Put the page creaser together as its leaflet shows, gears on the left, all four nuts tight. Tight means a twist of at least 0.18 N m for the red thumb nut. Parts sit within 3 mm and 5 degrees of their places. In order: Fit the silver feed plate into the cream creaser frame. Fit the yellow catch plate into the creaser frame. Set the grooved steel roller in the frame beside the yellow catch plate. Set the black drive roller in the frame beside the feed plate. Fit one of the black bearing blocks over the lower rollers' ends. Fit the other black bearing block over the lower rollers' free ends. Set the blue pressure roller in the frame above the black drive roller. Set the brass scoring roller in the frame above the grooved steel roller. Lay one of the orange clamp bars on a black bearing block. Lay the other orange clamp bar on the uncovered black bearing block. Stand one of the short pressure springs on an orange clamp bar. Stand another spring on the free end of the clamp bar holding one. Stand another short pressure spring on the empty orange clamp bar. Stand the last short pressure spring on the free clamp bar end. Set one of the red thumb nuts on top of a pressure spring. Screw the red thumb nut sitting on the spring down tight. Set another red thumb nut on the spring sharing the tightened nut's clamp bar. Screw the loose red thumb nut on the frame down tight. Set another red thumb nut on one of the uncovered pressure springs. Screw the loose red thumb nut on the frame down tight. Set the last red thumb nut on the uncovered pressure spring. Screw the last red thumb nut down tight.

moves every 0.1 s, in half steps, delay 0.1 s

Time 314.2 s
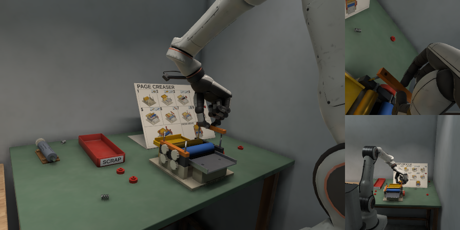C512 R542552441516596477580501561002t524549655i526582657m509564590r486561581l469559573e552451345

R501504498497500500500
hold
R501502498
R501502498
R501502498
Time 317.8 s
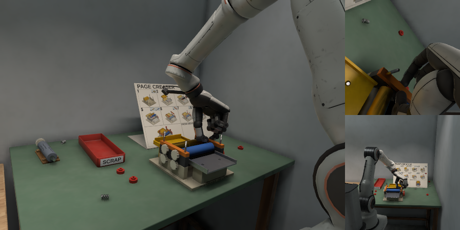C512 R542565441516596476580502561002t525549654i526582656m509564590r486561580l469559573e550453350

R501504498t500506498
Ri501494498r499500499
R501498498t501507498m500500499
hold
Ri501494497r500500499
Rl500500499
hold
Rt501505498i501495498
Rt500502499i500498499l501500501
Rt500499500i500501500
Rt500499500
Rt500498500i500502500
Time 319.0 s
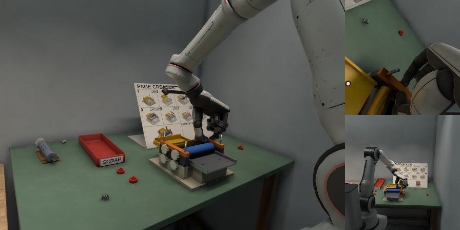C512 R542565441516596476580502561003t524548655i526583657m509564589r486561580l469559572e550454350

Rt500498500i500502500
Rt500495500i499506500m500499503r500499502l500499502
Rm500499508
Rt500498500m500497510r500497508l501498507
Rm500499510r500498505l501499504
Rm499500508l502497505
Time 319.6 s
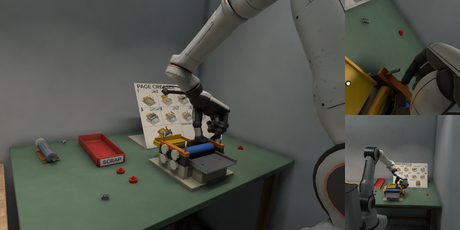C512 R542565441516596476580502561010t524543654i525589657m509561598r486558585l469557577e550454350

Rr500500503l501498504
Rm500501503l501498504
Rr500500503
Ri500499500m500500501r500500503l501500502
Rr500500503
R500490500r500500503l500501502
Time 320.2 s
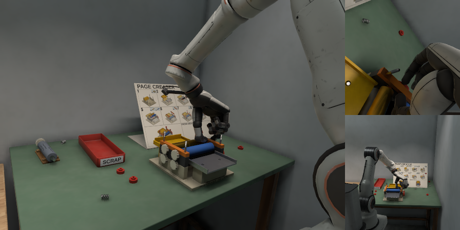C512 R542565441516596476580502561010t524544654i525590657m509562605r486558591l470554583e550454350

R500482500r500499502l500501501
R499472502
R499466504500498500500
R501452518502492501500
R503444535503486502500
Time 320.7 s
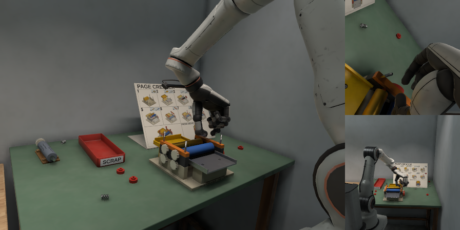C512 R541560442516596476579502561010t524544654i525589657m509562605r486557594l470555585e550453349

R508452555503476502500
R512470565505470504500t500499500i499501500
R515486575505466504500
R515496575506466505500i500501500
R517508576508466506500
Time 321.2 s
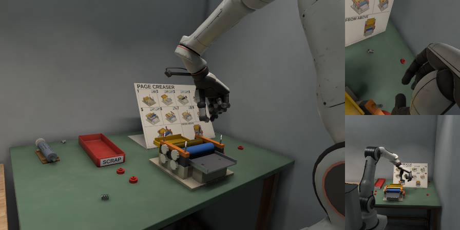C512 R544550460519597483560502580011t524543655i525590657m509562605r486557594l470555585e553453350

R517520579508464506500
R515536578508464506500
R515548578507466508500
R515560572507468508500
R514570567507470508500
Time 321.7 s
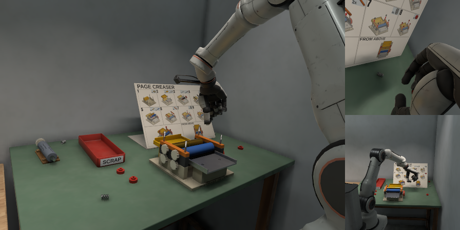C512 R548559482518598492531503595012t524543654i525590657m509562605r486557594l470555585e556457359

R513576558507474508500
R512574550508478506500
R509560535506482505500
R506540522505488504500
R504520511
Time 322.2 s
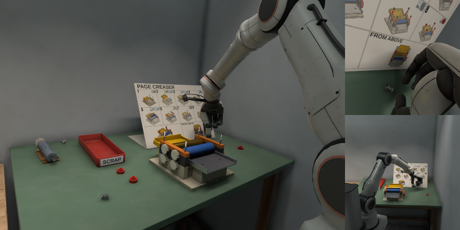C512 R550576495515599497511501599012t524543654i525590657m509562605r486557594l470555585e558466372

R502506501
R500500497502500501500
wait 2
R501498498
hold
R498500499
R497504498
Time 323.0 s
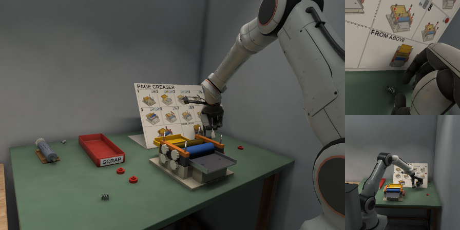C512 R551579497514599499508500600012t524543654i525590657m509562605r486557594l470555585e559467373

R497508498500502500500
R497510498
R496510499500502500500
R496508499500504500500
R497506500
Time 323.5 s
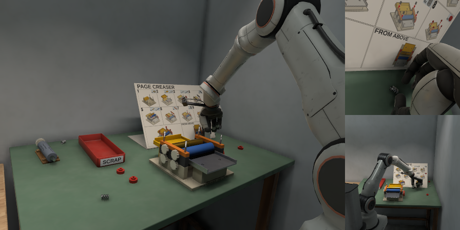C512 R550582497514599498509500600012t524543654i525590657m509562605r486557594l470555585e558468374

R498508499
R497510498
R497510498
R498508499503502500500
R498508499
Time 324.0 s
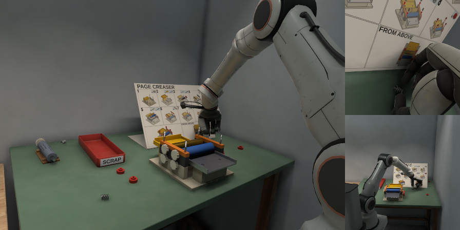C512 R549584497514599498511501599012t524543654i525590657m509562605r486557594l470555585e557470375

R497506498500500500500
hold
R501498498
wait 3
R500500497
hold
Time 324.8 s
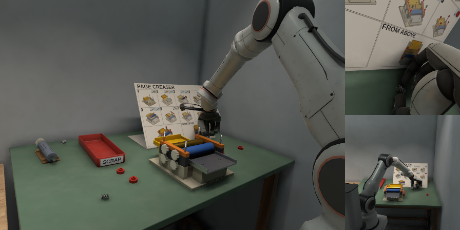C512 R548586497514599498511500599012t524543654i525590657m509562605r486557594l470555585e557470376

R500502500
hold
R501502498
Rt500505500i500495500
hold
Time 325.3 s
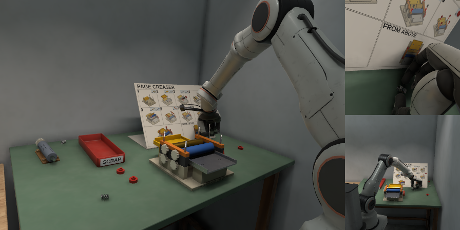C512 R548587497514599499511500599011t524543654i525590656m509562605r486557594l470555585e557470376

Rt500505500i500495500
Ri500495500
Rt500502500
Rt500502500i500495500
Rt500503500i500495500
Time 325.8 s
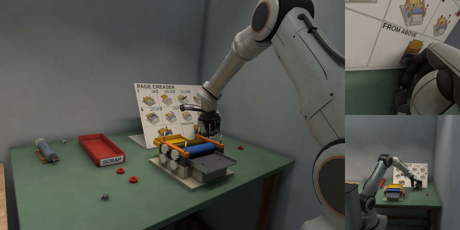C512 R548587497514599499512500599002t524549655i525584656m509561605r486557594l470555585e557470376

Rt500504500
Rt500499500i500499500
Rt500501499i500499499r500500499
Rt501502498i501497498m500500496r500501496l501501497
Rr500500496l501501496
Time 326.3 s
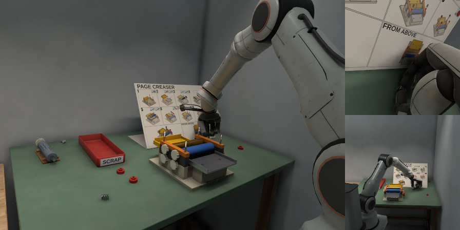C512 R548587497514599499512500599000t524550655i526581656m509561605r486557594l470555585e557470376

Rt501503499m500500495r500500496
Rm500500495r500500496l500500497
Rr500500496l500501497
Rm500501496r500501496l500501497
Rl500501497
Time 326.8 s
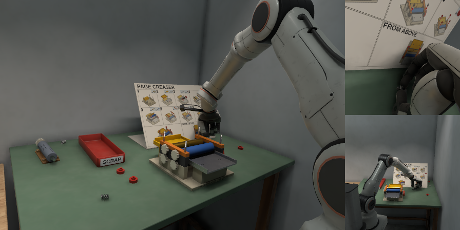C512 R548587497514599498511500599000t524551654i526580656m509562597r486557587l470557579e557471376

R501494498
R500486497
R498474499i500497500r499501499
R497458498t500503499i500497499m500500499
R501454493499496507500t500504499i500496499m500501497r500502498l501501498
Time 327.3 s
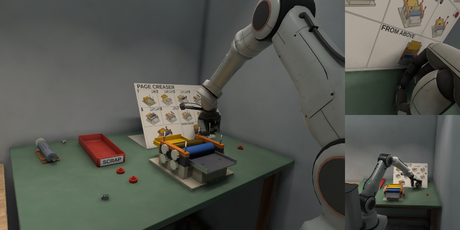C512 R548584497514599499512500599000t525552654i526580656m509563595r486558584l469558576e557469375

R506458482500492520500t501505498i501495498m500501496r500501497
R514468475502490527500m500501496r500501497l500501497
R515476474502490527500r500501497
R515482474500492523500t500505498
R515484474500492523500m500500499
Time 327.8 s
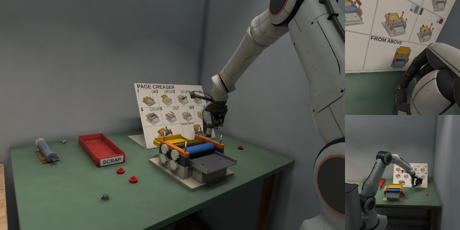C512 R549575493498600500505500600000t525552654i526579656m509564590r486560581l469559573e563462368

R515484471500492523500
R516482469500492523500
R517482465498492522500
R520478458498492526500
R525474448497490530500
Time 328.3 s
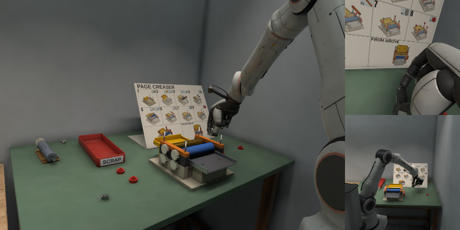C512 R552571485480598500497500600000t524552654i526579656m509564589r486560580l469559573e569458362

R528472441497488533500
R532470433496488535500
R531468431496486535500
R534468427495486536500
R534470427492486537500
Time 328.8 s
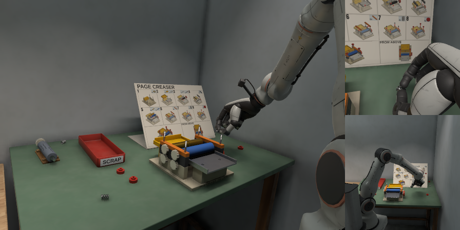C512 R558563468453588495487499599000t524552654i526579656m509564589r486560580l469559573e578453354

R532472426490486535500
R532472426489486534500
R531474428489484534500
R530476429489484534500
R530478432486484535500
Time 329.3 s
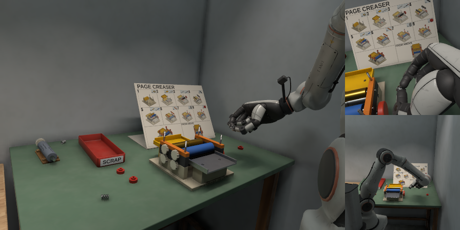C512 R564554448430569483476499597000t524552654i526579656m509564589r486560580l469559573e586453351

R526478437486484535500
R524482443486484535500
R522484446484484533500
R520486452484484533500
R516490459483482532500
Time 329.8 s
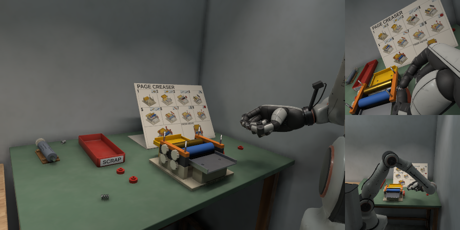C512 R570547430415543468465499594000t524552654i526579656m509564589r486560580l469559573e595458354

R513494467484484531500
R510496477486486527500
R507498485490490520500
R503500492491494511500
Rt501504499r499501499
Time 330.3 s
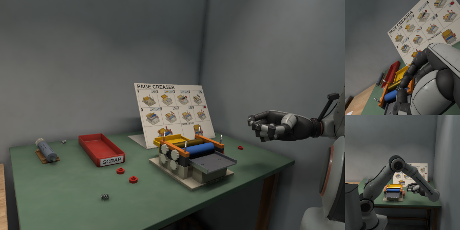C512 R573543422412517455454499589000t524552654i526579656m509564589r486560580l469559573e602465361

R500500497499498502500t501502500i500497499m500500501r499500500l501500501
Ri500498499m500499504r500499503l501499502
R498498499m500499505r500499504l501499503
Rm500499504r500499504l501499503
R497498498m500500503
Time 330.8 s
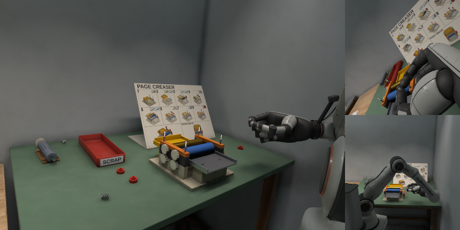C512 R573543422413514454453500588000t525552655i526579657m509563593r486560582l469558575e603466362

R495498496
hold
hold
hold
R479502504
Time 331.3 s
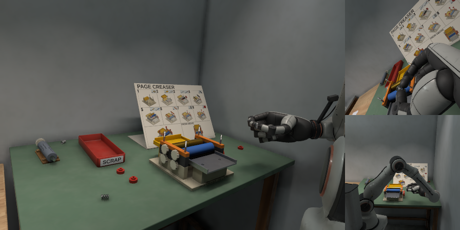C512 R573543422413514454453500588000t525552655i526579657m509563595r486559585l469558576e603466362

R456506511
R434508517m500500501r500500501l501499501
R417510522i501497498
R410510524t501503498i501496498m500500499r500500499l501500500
R416512523500502500500m500500498r500501498l500501498
